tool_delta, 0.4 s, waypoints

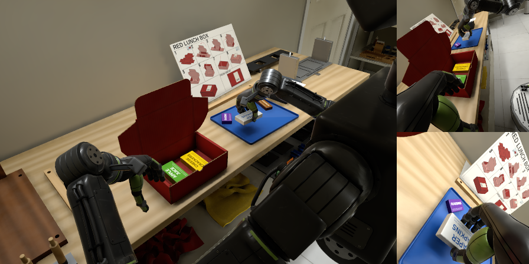R 177 607 960, 18 97 15, -61 -1 79, 46, tips 15 16 124, 21 77 126, 4 78 125, -13 76 122, -27 74 109. L -124 521 491, 27 96 0, -28 8 -96, 75, tips 15 -1 124, 21 -92 125, 4 -91 125, -12 -92 122, -27 -93 108. Base. Camera 1482, -1 58 82, 100 3 0

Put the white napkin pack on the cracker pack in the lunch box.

R540480471493500468485t498517497i500489498m500494499r501498500l500500500 L500500500500500500499t500499500i500500500m500500500r499500500l500500501 B500500500
